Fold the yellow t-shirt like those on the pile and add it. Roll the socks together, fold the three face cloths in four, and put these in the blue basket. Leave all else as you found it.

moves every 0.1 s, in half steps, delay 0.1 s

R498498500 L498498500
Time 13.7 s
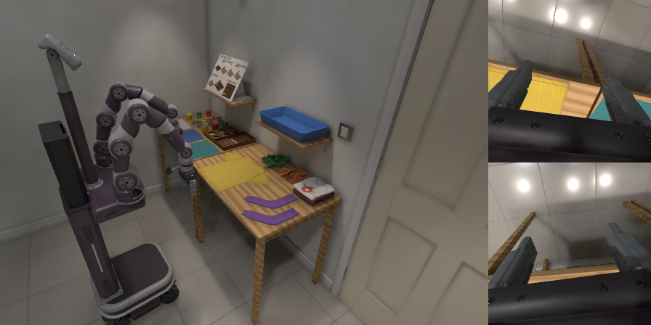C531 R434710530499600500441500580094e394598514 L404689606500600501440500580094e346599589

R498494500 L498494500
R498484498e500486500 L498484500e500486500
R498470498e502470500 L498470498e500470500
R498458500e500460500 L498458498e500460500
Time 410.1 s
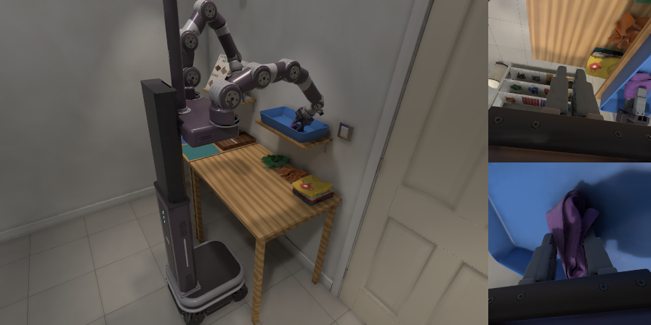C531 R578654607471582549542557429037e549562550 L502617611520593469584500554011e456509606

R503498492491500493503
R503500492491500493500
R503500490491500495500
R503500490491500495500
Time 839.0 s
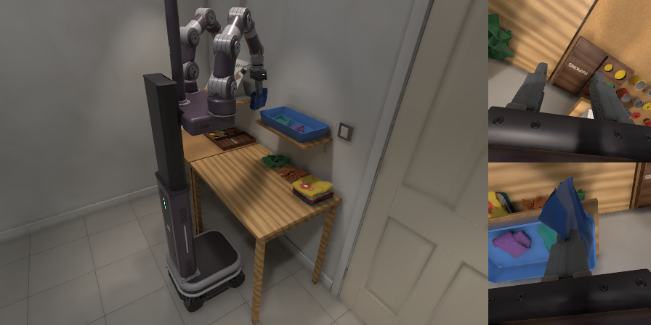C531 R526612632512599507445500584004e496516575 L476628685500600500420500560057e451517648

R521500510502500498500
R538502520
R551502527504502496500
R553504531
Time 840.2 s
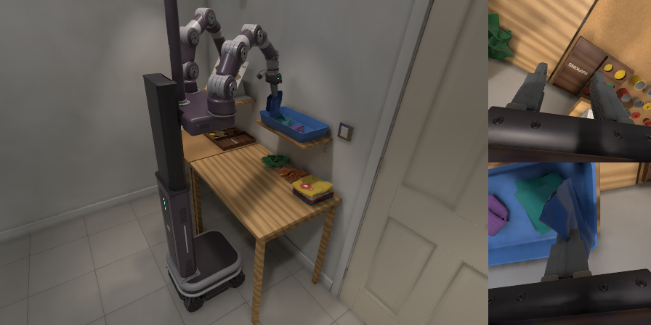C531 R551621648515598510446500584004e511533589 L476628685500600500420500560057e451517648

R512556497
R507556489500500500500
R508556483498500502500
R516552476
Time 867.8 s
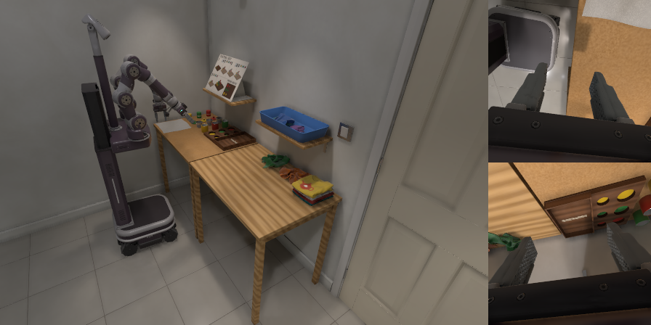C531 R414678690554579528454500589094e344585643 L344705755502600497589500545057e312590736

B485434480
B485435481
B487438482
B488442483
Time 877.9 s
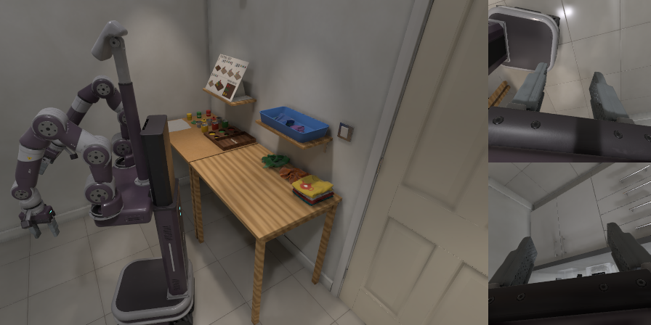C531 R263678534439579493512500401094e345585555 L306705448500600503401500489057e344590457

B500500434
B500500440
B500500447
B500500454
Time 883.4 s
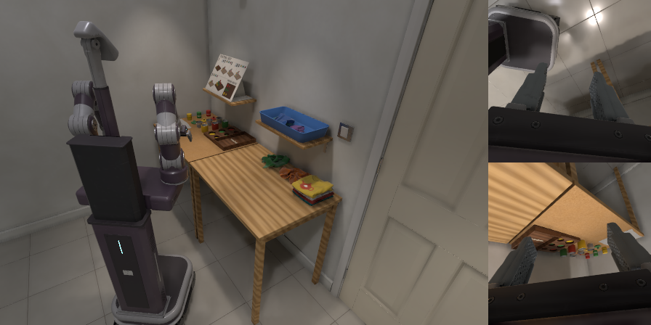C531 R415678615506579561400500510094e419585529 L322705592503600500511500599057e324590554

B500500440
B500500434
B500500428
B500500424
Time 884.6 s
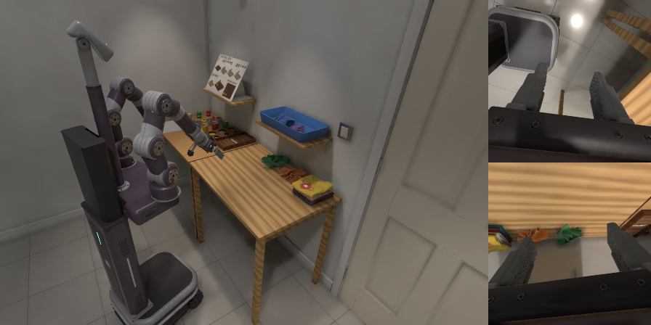C531 R468678568541579545427500568094e419585497 L380705605502600498569500573057e359590574

B500500445
B500500453
B500500462
B500500471
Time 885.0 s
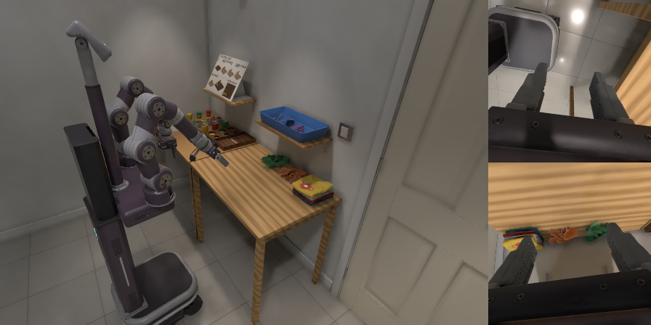C531 R476678550549579537439500580094e416585489 L396705603502600497580500560057e369590576

B500500480
B500500491
hold
hold
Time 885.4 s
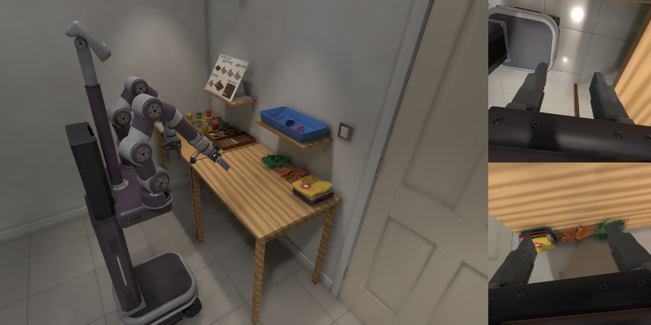C531 R478678544551579534445500583094e414585486 L401705601502600497584500555057e373590576

B500500500
R500494498 L500494500
R500486498e500488500 L500486500e500488500
R500478500e500478500 L500478498e502478502
R500470500e500472502 L500472498e502470502
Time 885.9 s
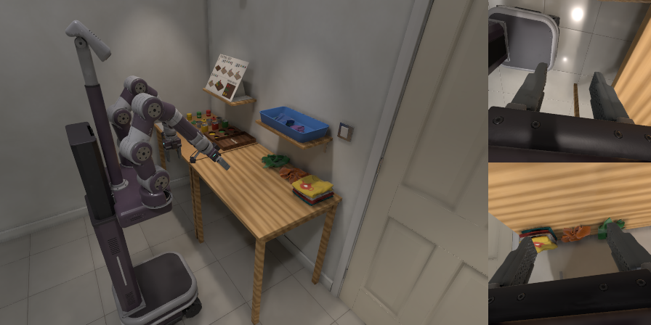C531 R478677544551579534445500583094e414584486 L401703601502600497584500555057e373589575

R498464500e500466500 L498466498e500466500
R498458498e500460500 L498458500e498462498
R500450498e500454500 L500450500e496456496
R500448498e500450500 L500448500e496454496
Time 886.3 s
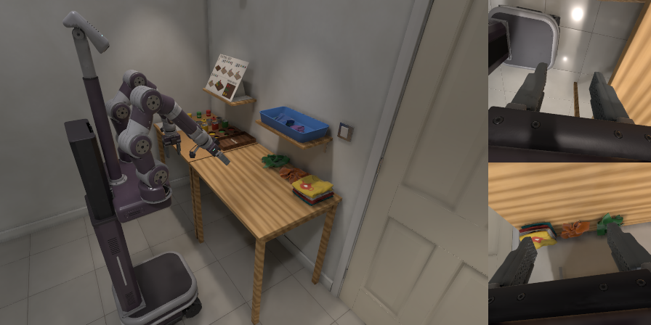C531 R478669544551579534445500583094e414576486 L401696601502600497584500555057e373581575

R500452500e500452500 L500452500e498454498
R500456500e500456500 L500454498e500456500
R500456500e500458500 L500456498e500456500
R500456498e500458500 L500458500e502458502
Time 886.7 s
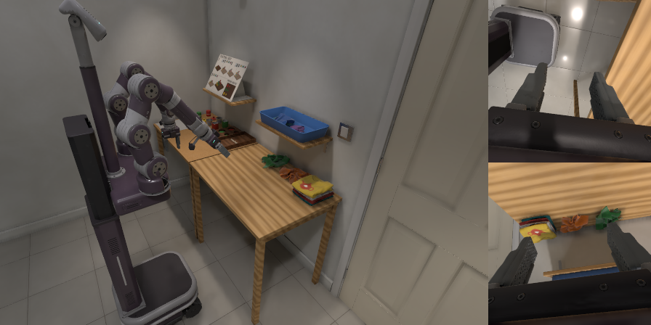C531 R478659544551579534445500583094e414566486 L401685601502600497584500555057e372571575

R500456498e500458500 L500458500e502458502
R498456500e500458500 L500456498e500458500
R498456500e500456500 L498454498e498456498
R500454498e500456500 L498454500e500456500
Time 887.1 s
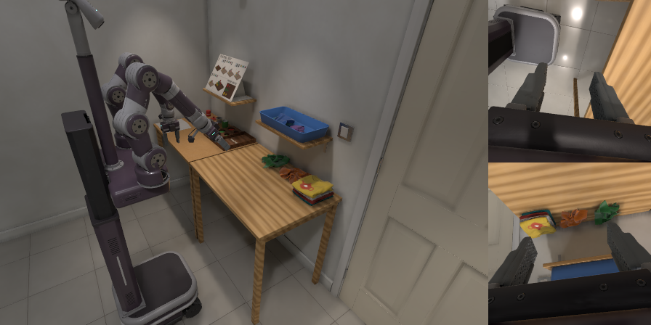C531 R478649544551579534445500583094e414557486 L401676601502600497584500555057e372562575

R500456498e500458500 L500458500e502458502
R500456500e500458500 L500458498e500458500
R500458500e500458500 L500458498e500458500
R500456498e500456500 L500456500e500458500
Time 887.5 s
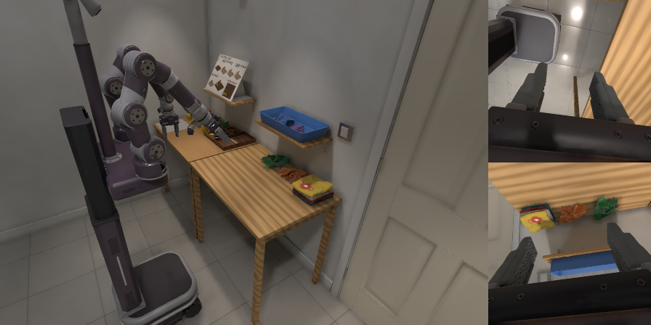C531 R478640544551579534445500583094e414547486 L401666601502600497584500555057e372552575

R500458498e500458500 L500456500e500458502
R498456500e500458500 L498456498e500456500
R498458500e500458500 L498460498e502458502
R500458498e500458500 L500456500e500458500
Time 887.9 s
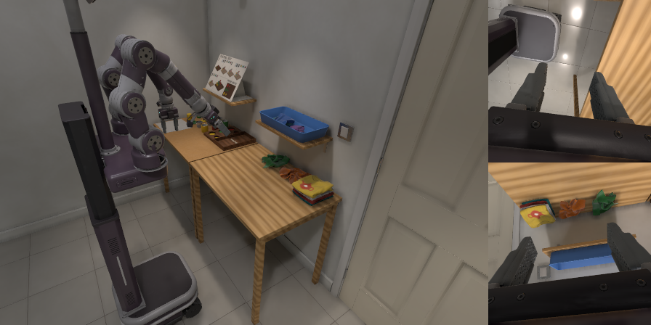C531 R478630544551579534445500583094e414538486 L401657601502600497584500555057e372543575

R500456498e500458500 L500456500e498458498
R500454498e500456500 L500456498e500458500
R500456500e500458500 L500456498e502456502
R500458500e500460500 L500458500e502458502
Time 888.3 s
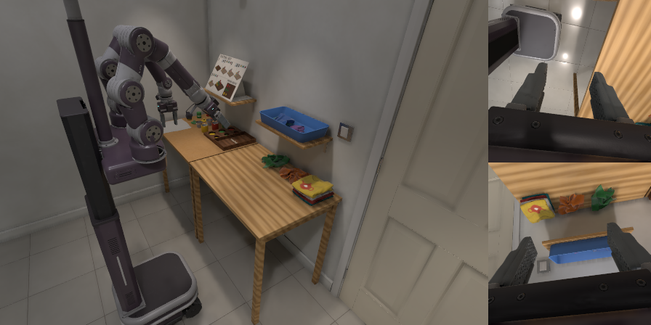C531 R478621544551579534445500583094e414528486 L401648601502600497584500555057e372534575

R498458498e500458500 L500458500e500460500
R498456498e500456500 L498456498e498458498
R500456500e500458500 L498456498e500456500
R500458500e500458500 L500458498e500458502
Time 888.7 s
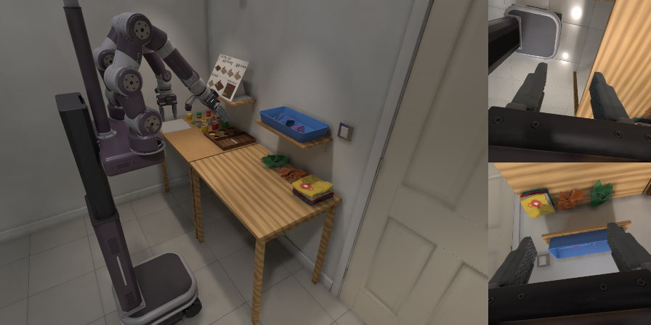C531 R478612544551579534445500583094e414519486 L401638601502600497584500555057e372524575

R500458498e500458500 L500458500e500460500
R500460498e500458500 L500458500e500460500
R500462498e500462500 L500462500e502460502
R498466500e500466500 L500468498e504464504
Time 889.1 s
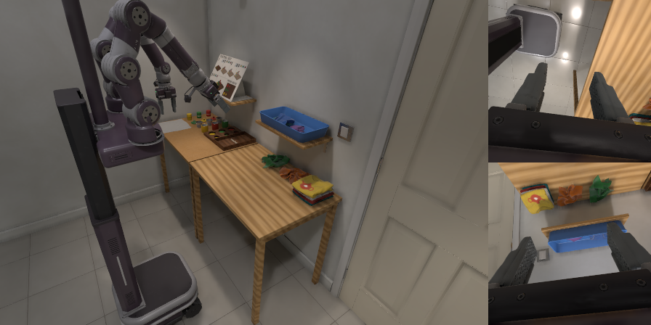C531 R478603544551579534445500583094e414510486 L401629601502600497584500555057e372515575

R498474500e502472502 L498474498e507468505
R500482498e502482502 L498480498e504478504
R500490498e500490500 Le502488502
Re500496502 L500496500
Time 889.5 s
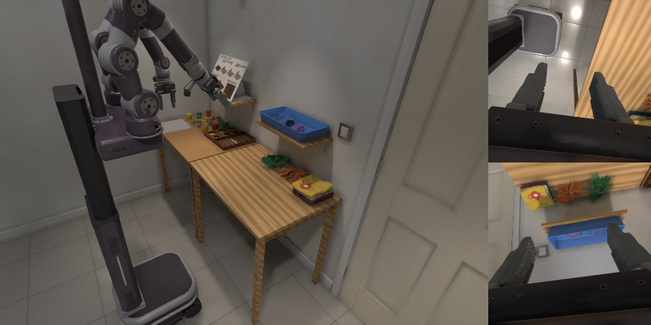C531 R478597544551579534445500583094e414504487 L401624601502600497584500555057e373509576

hold
hold
hold
R507486509502496498500
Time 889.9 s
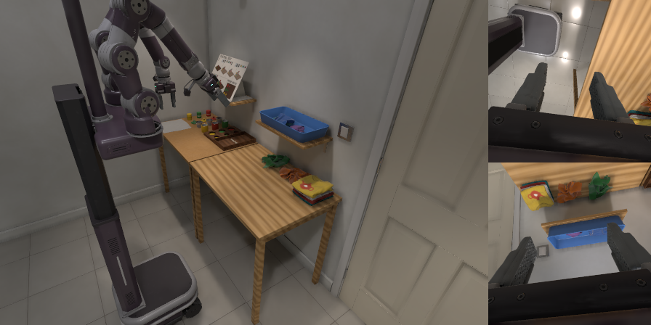C531 R478597544551579534445500583094e414504487 L401624601502600497584500555057e374508576

R519470524505490493500
R535452545511480489500
R544436562515474486500 L500498498
R549426565517472484500
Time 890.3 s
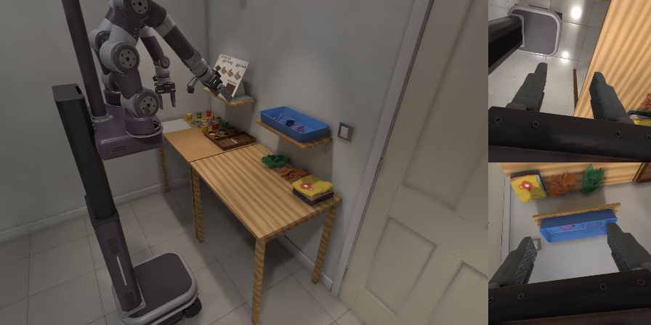C531 R482591549551575541438499578094e416503488 L401624601502600497584500555057e374508576

R551424567517470484500
R551422569518470482500
R549424565518472482500
R537438549515478486500
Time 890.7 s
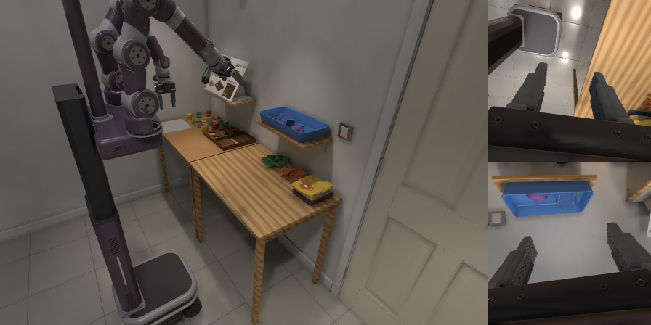C531 R493577564548564560422499563094e422500492 L402624601502600497584500555057e374508576

R521458530509486491500
R509474513
hold
hold
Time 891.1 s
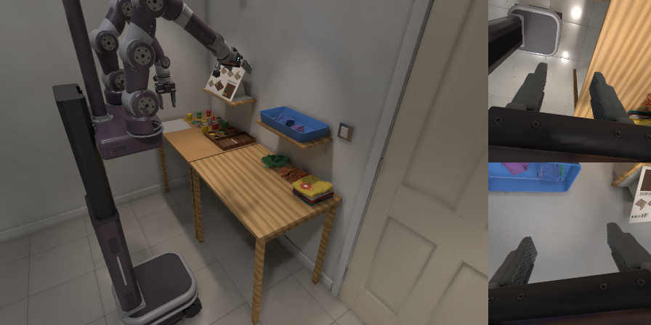C531 R499568572544557570416500554094e426501494 L402624601502600497584500555057e374508576

hold
R493508491498504502500
R486524481495508507500
R477542466491514511500
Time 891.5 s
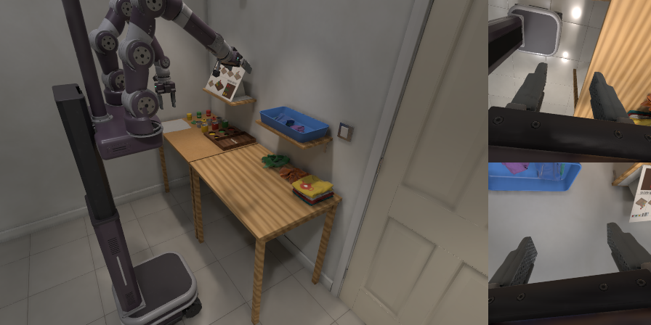C531 R498568571545557569416500555094e425501494 L402624601502600497584500555057e374508576

R469558453485520514500
R467566447483524516500
R465568447484524518500
R464570445482524518500
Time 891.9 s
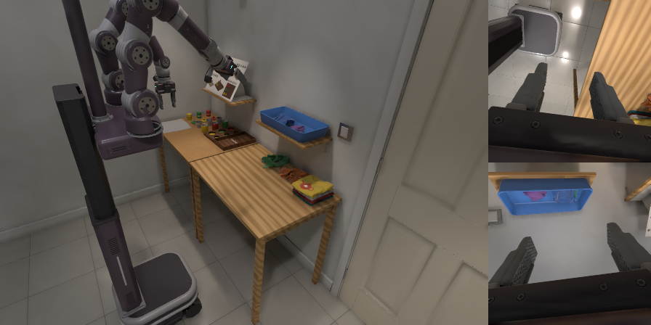C531 R493579563548567557425498566094e422500493 L402623601502600497584500555057e374508576

R465570447481524516500
R465572447482524518500
R465568447484522518500
R474552458487518513500
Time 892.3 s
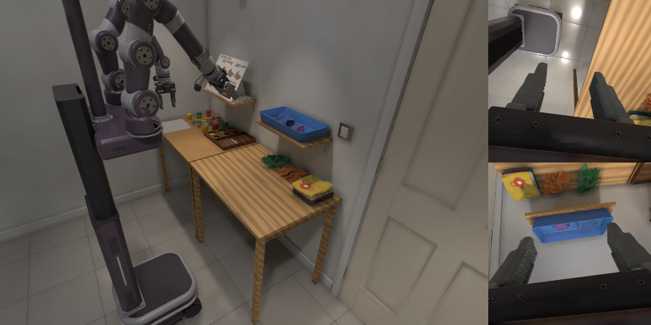C531 R485594551547579539438498579094e422500494 L401623601502600497584500555057e374508576

R481534474491512509500
R488518485
hold
hold
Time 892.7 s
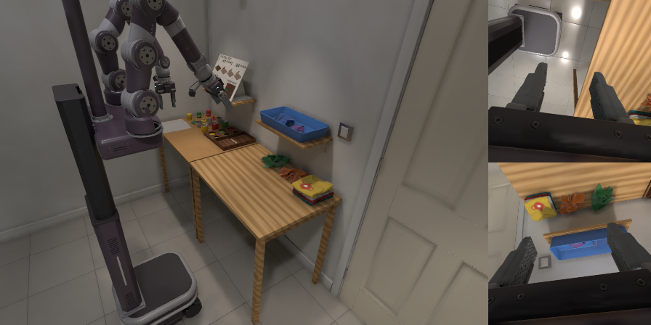C531 R481602545545585529446500584094e424500496 L401623601502600497584500555057e374508576

hold
hold
hold
B502498496
B505493488
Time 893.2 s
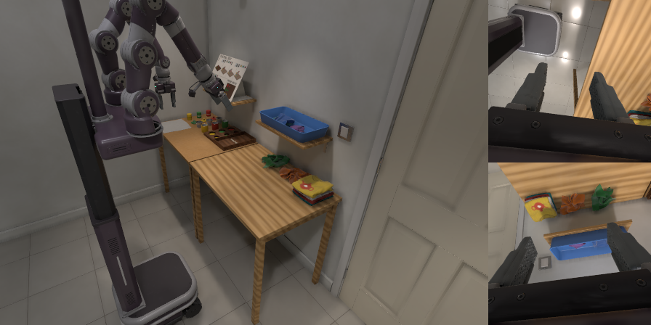C531 R481602545545585529446500584094e424500496 L402623601502600497584500554057e374508576

B509488480
B512483472
B515478465
B518473457
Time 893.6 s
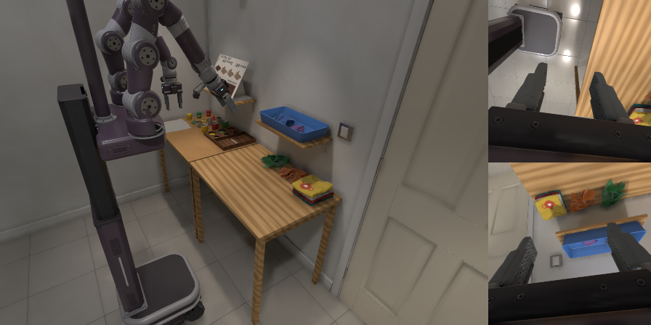C531 R489602535547585526452500588094e428500491 L414623596502600497587500549057e383508574

B521469450
B524465444
B526461438
B527458433
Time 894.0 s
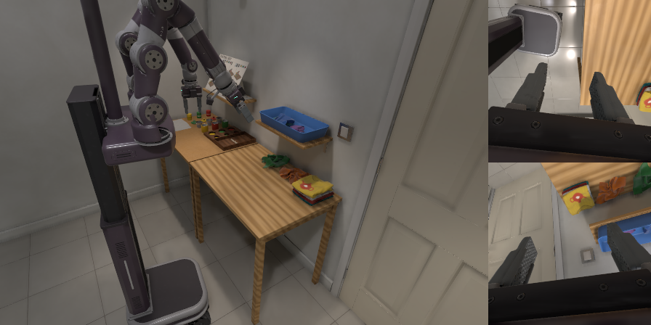C531 R507602509550585518466500594094e439500476 L442624581501600497594500534057e406508565

B529455429
B531452425
B532451422
B533449419
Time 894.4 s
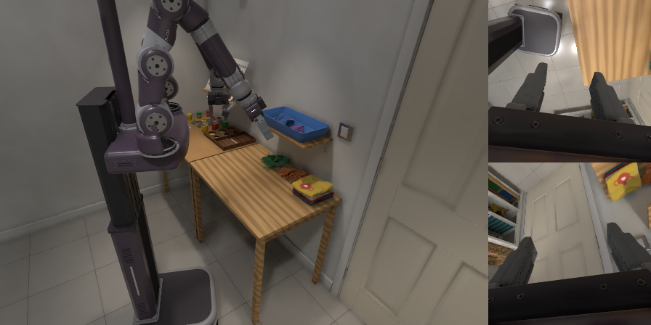C531 R525602468553585507488500599094e451500452 L477624553500600496599500513057e437508546

B533448418
B533448418
B533448418
B532449419
